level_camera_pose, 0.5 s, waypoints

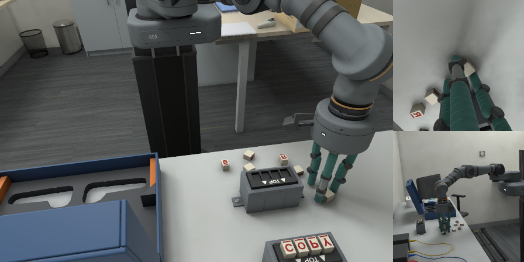R 249 471 395, 0 100 0, 49 0 -87, 38. Camera 490, -3 61 79, 100 5 0
R562618349500600500549500413038

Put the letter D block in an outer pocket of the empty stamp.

R562619349500600499549499413000
